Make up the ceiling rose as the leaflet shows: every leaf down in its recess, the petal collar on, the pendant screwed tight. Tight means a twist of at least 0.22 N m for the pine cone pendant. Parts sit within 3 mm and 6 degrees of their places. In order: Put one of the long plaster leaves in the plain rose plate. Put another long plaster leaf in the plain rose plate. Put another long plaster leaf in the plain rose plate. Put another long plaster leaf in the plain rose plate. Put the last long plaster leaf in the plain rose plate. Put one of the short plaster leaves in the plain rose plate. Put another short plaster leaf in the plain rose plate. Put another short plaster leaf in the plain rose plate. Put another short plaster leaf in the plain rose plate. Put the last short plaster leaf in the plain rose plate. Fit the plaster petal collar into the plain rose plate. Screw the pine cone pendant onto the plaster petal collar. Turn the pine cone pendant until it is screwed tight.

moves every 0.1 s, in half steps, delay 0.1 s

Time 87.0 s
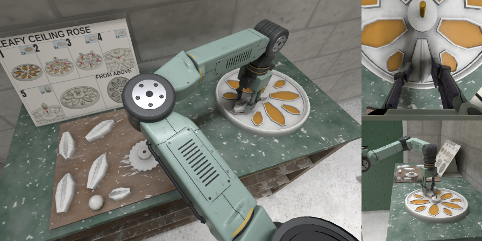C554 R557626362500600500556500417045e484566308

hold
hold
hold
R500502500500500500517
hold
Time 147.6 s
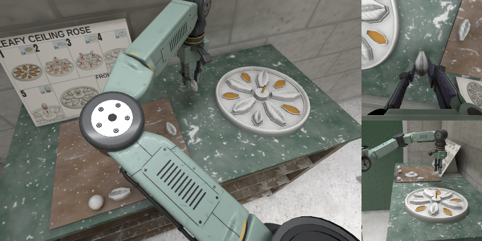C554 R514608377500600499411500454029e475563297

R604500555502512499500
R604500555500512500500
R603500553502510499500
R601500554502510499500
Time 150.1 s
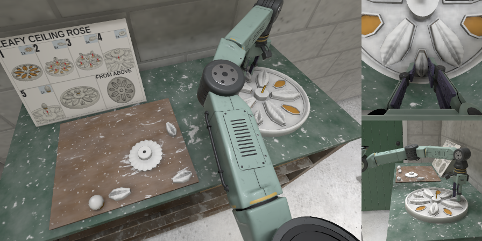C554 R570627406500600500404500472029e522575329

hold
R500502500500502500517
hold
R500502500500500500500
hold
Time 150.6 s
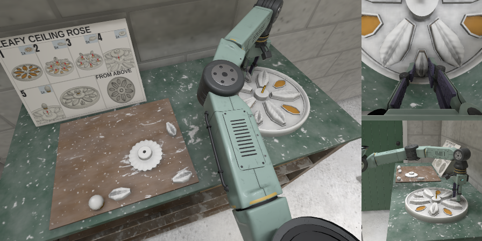C554 R570627406500600500404500472029e522575329

hold
hold
hold
hold
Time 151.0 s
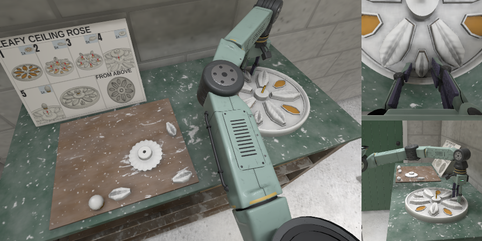C554 R570627406500600500404500472046e522575329

R500488500
R500466500
R491442492
R479424479
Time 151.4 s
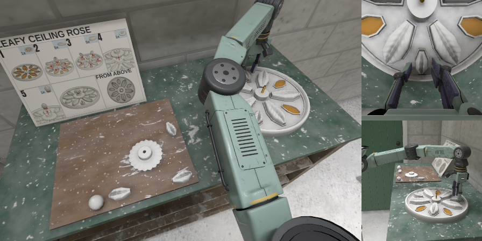C554 R569622406500600500404500472046e523574329

R457426465500498500500
R439444448500496500500
R426470438500494500500
R419486431498494501500e399476446
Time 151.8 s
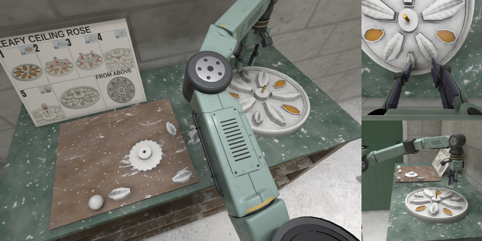C554 R560609397500600501405500470046e513566324

R419496431497494499500
R417500430497492499500
R417502430497492499500
R417500430498494501500
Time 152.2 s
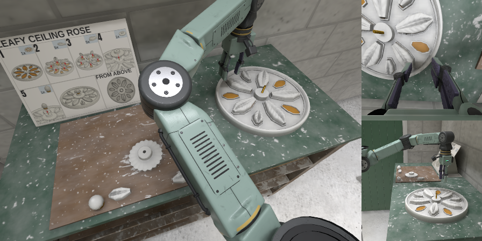C554 R541608381500600501406500465046e487562309

R419500429498494501500
R417500430498494501500
R417502430497494499500
R416502428497494499500
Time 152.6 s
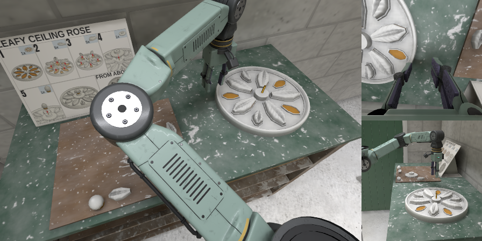C554 R524608367500600501408500461046e472561293

R416502428497494499500
R417500430498494501500
R417502430498492501500
R419504431498492501500e465502410
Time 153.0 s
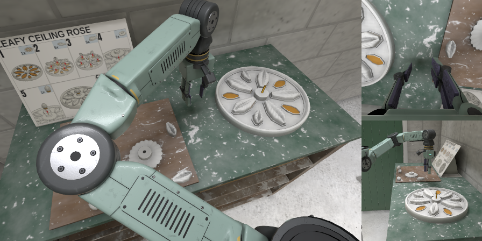C554 R509608354500600501410500457046e464563279

R422514432498494501500
R431528442498496501500
R448538456497496499500
R467540475
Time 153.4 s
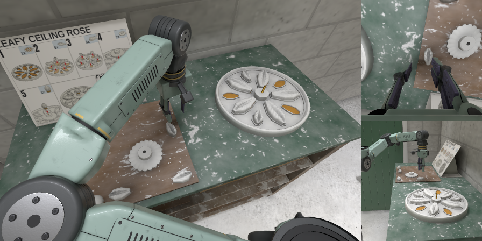C554 R492613339500600500412500453046e456567258

R486530490
R497514497
hold
hold
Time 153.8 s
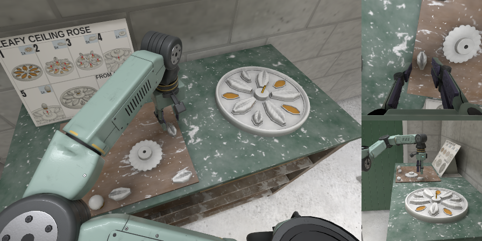C554 R490617338500600500412500453046e455569256

R500518500
R500536500
R500546500
R500546500
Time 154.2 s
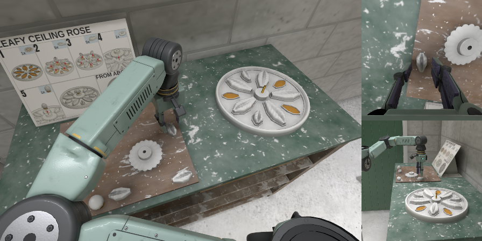C554 R490622338500600500412500453046e454570256

R500540500
R501528502
R500516500
hold
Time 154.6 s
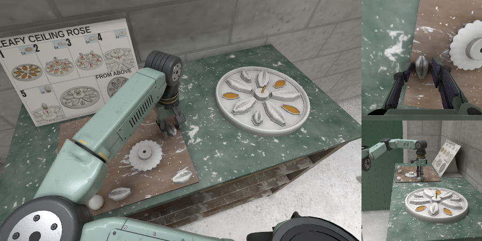C554 R490629338500600500412500453046e453575256

hold
hold
R500500500501500502460
R500500500501500502460
R500500500500500500460
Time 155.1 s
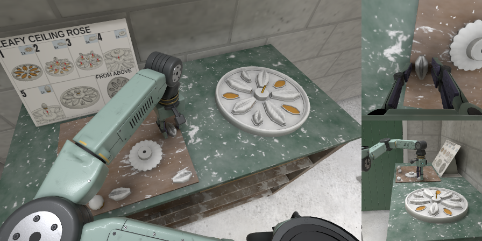C554 R490629338499600500412500453045e453575256

R500500500500500500460
R500500500500500500466
hold
hold
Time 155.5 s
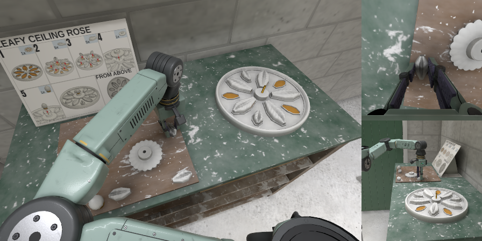C554 R490629338499600500412500453029e453575256

hold
R500488500
R500466500
R509440501
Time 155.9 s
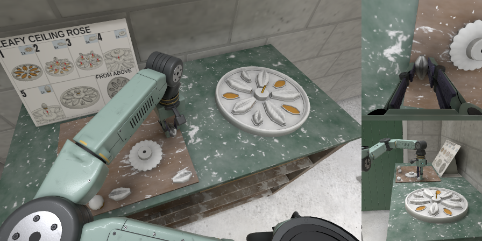C554 R490629338500600500412500453029e453574256

R522420503
R547418508500496500500
R574434514500492500500
R593460517500490500500
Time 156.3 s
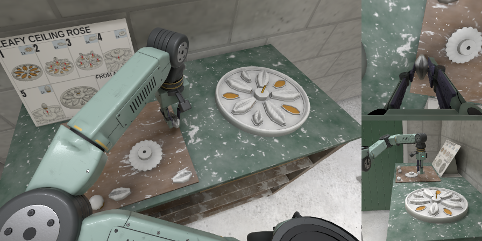C554 R497612339499600500413500451029e457564261

R605480519499488498500e532462561
R609492520499488498500
R607498519499488498500e532490574
R609500518500488500500e530508581
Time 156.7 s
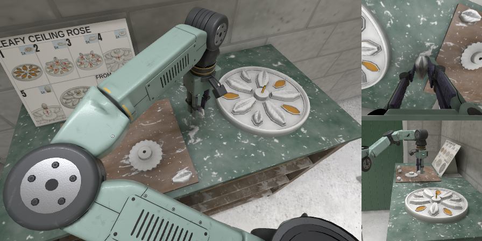C554 R519608343499600500417499444029e464558275

R609502518502488499500
R611502519501488497500
R609500520499488498500e552508584
R609500520500488500500e559512586
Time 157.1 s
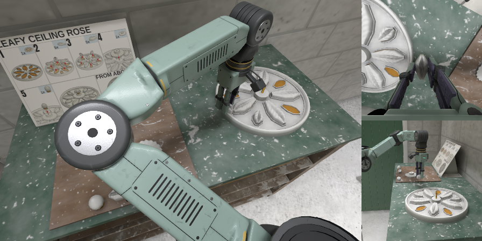C554 R541608347500600500422500437029e474558292

R607502519502488499500
R609500520502488499500
R607498519501488497500e573512571
R609500520499488498500e579518571
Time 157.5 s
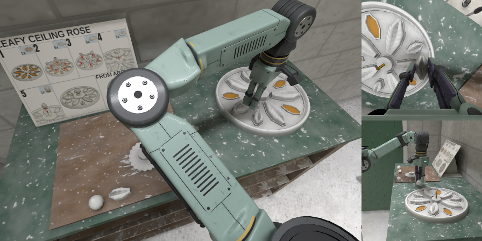C554 R564608351499600500428499430029e489559308

R607502519500488500500e584506559
R609504518502488499500
R607510519502488499500
R598526517502490499500
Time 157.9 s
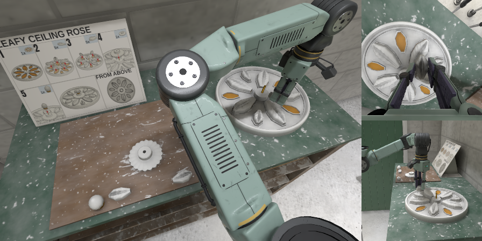C554 R584608354499600499434499425029e503559317

R581546516502492499500
R556556512
R527550506501498497500
R507534502
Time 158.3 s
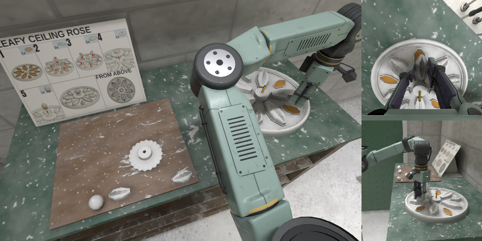C554 R602618357499600500438499421029e518563325

hold
hold
hold
R500512500
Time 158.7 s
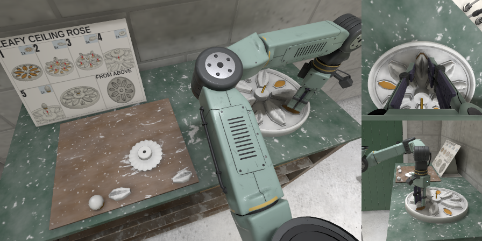C554 R602621358500600500439500421029e518564325

R500522500
R500524500
R500516500
R498514501
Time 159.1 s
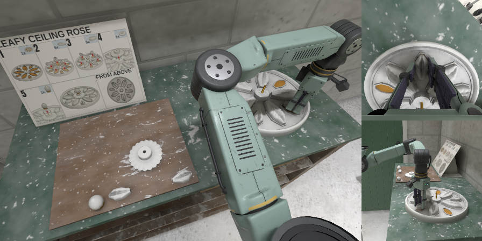C554 R602625358500600500439500421029e518566326

R498512501
R500508500
hold
hold
R500502500500500500517
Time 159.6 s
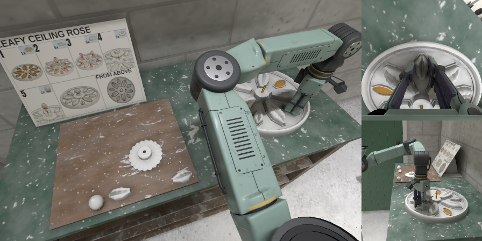C554 R602627358500600500439500421029e517567326

hold
hold
hold
hold
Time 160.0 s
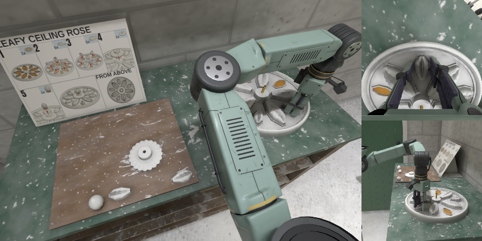C554 R602627358500600500439500421044e517567326

hold
R500488500
R500468500
R490442495
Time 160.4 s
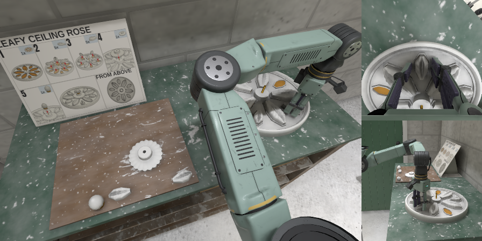C554 R602625358500600500439500421046e518565326

R472422486500498500500
R445422473500494500500
R425448461500488500500e429484468
R408472456498484501500e412510467
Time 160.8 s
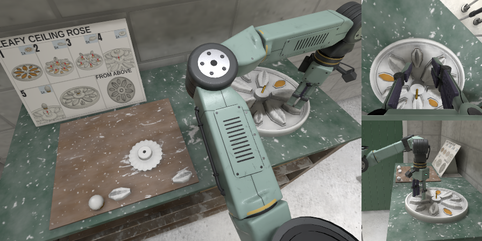C554 R594611354500600501441501419046e508559320

R401488454498482501500e407514458
R401498452498482501500
R400500450498482501500
R398500450498482501500
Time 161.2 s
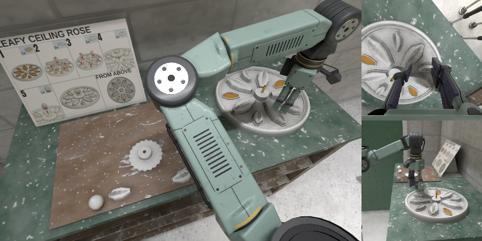C554 R577608345500600501450501413046e493561313

R401502452498482501500
R401502452498482501500
R398500450498482501500
R400500450498482501500e431502400
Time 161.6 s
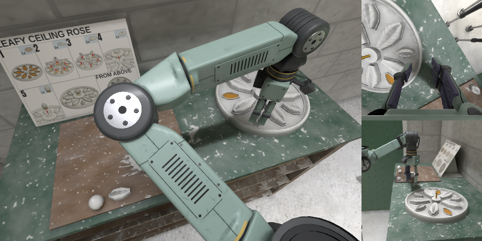C554 R554608334501600501463501407046e471563292

R398502450499480503500e436500392
R400502450499482503500
R398502450498482501500
R401500452498482501500e459522391
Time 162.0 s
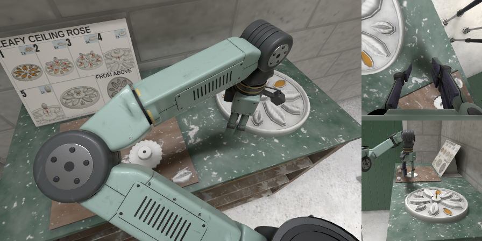C554 R535608325500600501474501403046e461565275

R398500450498482501500e469508376
R400500450498482501500e484486364
R403500451498482501500e493494372
R403500453498482501500e503494377
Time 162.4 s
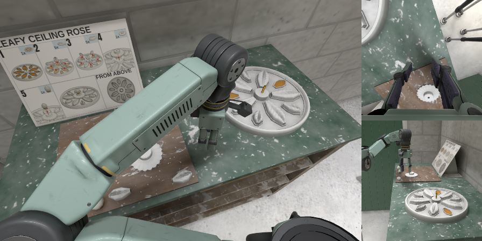C554 R514608315500600501487501401046e454567249

R401500452498482501500e512494381
R401500452499482503500e514506391
R400500450501482502500e524502396
R401500454500482500500e530492404
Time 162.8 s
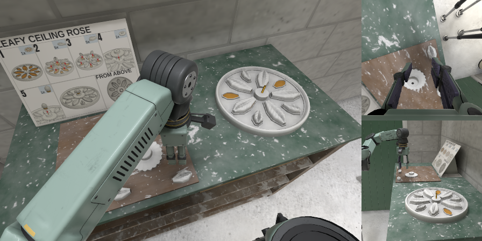C554 R491608303500600501501501400046e457567219

R401500452498482501500
R403502453499482503500e531496432
R403504453499482503500e534486437
R406512454499484503500e527496447
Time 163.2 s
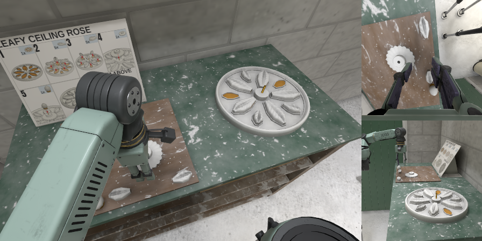C554 R471609293500600500515500401046e464566203

R413526458501486502500e516518459
R434536471500490500500
R461538483500494500500
R486530494
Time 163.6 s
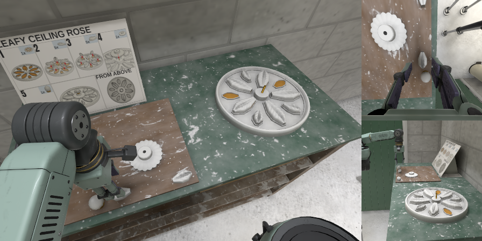C554 R454614285501600500523500403046e466571197

R497516499499498503500
hold
hold
hold
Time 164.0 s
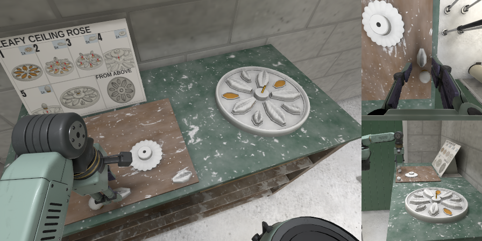C554 R454617285500600500525500403046e466571197

R500518500
R500536500
R500548500
R500546500
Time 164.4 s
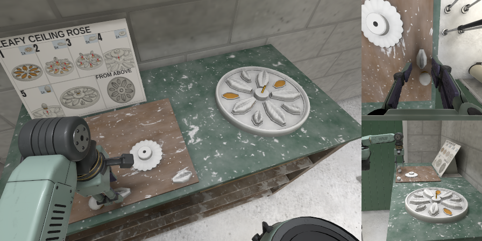C554 R454620285500600500524500403046e466573196

R500540500
R501528502
R500516500
hold
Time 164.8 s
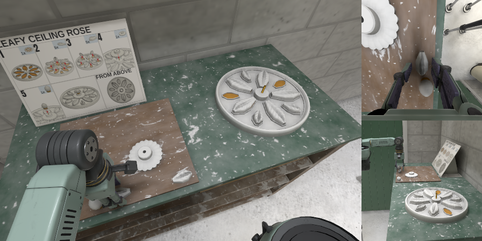C554 R454629285500600500524500403046e465577196

hold
hold
R500500500500500500460
R500500500500500500460
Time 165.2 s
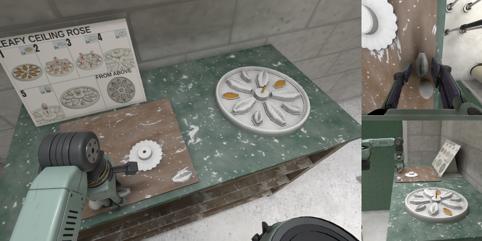C554 R454629285500600500524500403046e465577196

R500500500500500500460
R500500500500500500461
hold
hold
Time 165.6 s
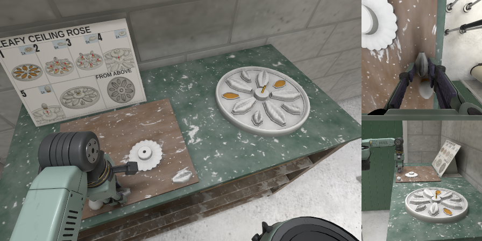C554 R454629285500600500524500403030e465577196

hold
hold
R500486500
R500464500
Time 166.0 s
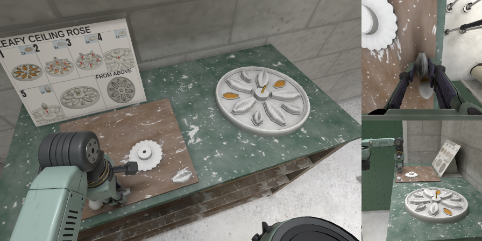C554 R454629285500600500524500403029e465577196

R506438506
R519416519
R539416538500502500500
R558436557500506500500
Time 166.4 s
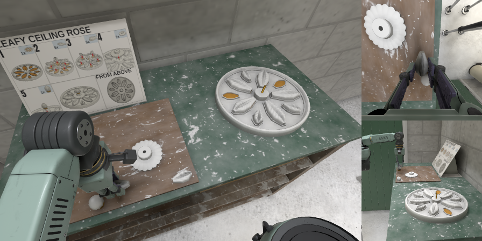C554 R456615287500600500524500403029e465571198

R573462571500508500500
R580484580500508500500
R582496581501506497500e480468584
R580500580501506497500e485468586
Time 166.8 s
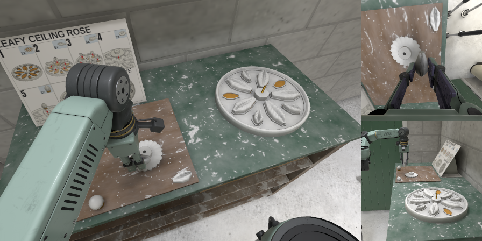C554 R471608302499600499519500402029e462563212

R582500581502508499500e487476597
R582500581502508499500e479504607
R583500583502508499500e482510615
R580502580502506499500e497494610
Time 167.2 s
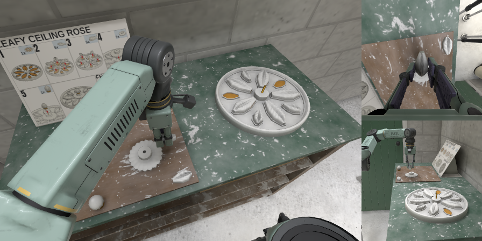C554 R491608321500600500514500401029e457559238

R579500578500506500500e502500613
R582500581500508500500e507514622
R582502581502508499500e518508616
R580502580502508499500
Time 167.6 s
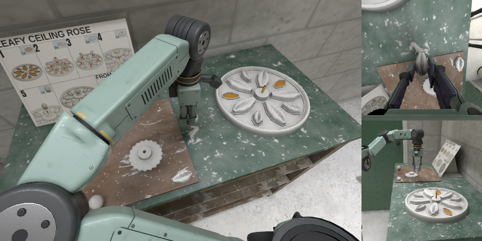C554 R506608336499600499509499400029e458559257

R582498581502508499500
R580500581502506499500
R580500580502506499500
R580500580502508499500
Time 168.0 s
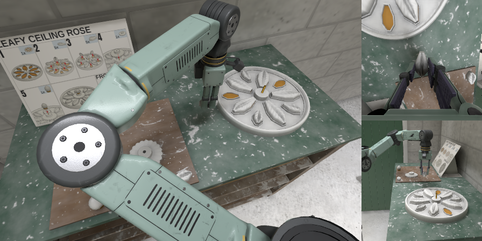C554 R523608353500600499504499400029e466558280

R580502580502508499500
R580508581502508499500
R574524575502506499500
R565546565502506499500
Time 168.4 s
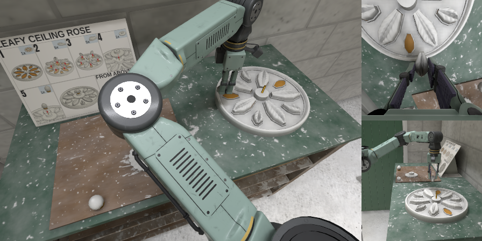C554 R540609369500600499499499400029e479558299

R544556547
R523554526
R505536509
R498518501
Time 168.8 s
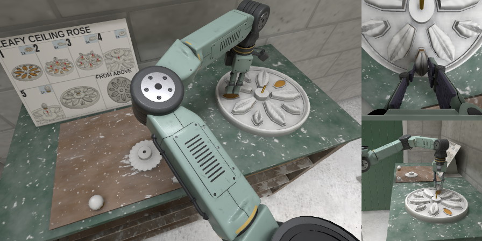C554 R548620377500600500497500400029e488564310

hold
hold
hold
R500512500
R500522500
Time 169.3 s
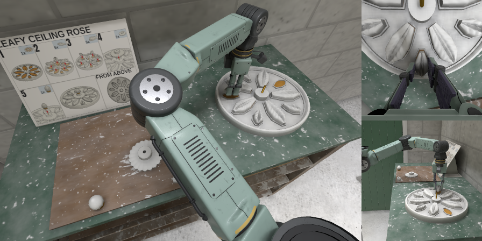C554 R548621377500600500497500400029e487565310

R500522500
R498516501
R500514500
R500512500
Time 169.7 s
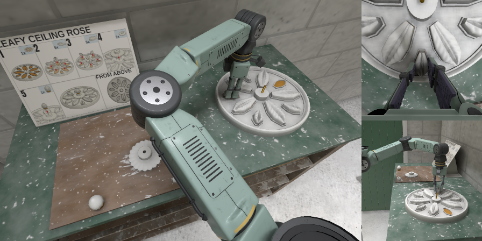C554 R547625377500600500497500400029e487567310

R500508500
hold
hold
R500502500500500500517
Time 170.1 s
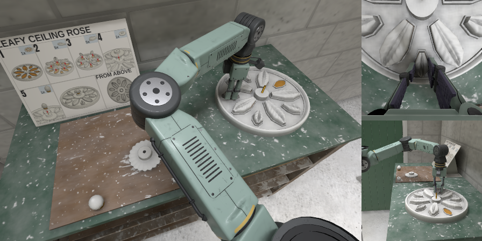C554 R548626377500600500497500400029e487567310

hold
hold
hold
hold
